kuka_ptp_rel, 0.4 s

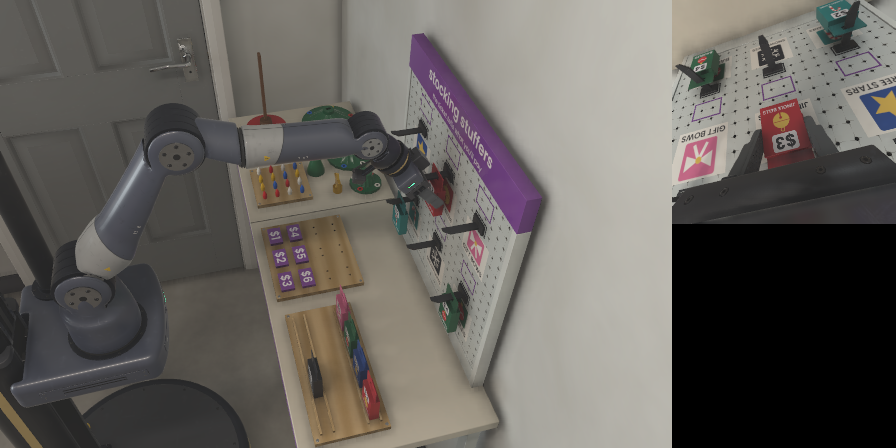R joints 2 43 51 1 46 -1, 765 -16 334, 64 -1 -77, 2 100 0, 55. Torso joints 527. Base. Camera 336 -869 1177, 18 68 -71, 97 -26 0

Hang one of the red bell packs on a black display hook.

PTP_REL {A1 0.03, A2 0.36, A3 -0.34, A4 0.03, A5 -0.01, A6 -0.04}
GRIP(52.8)
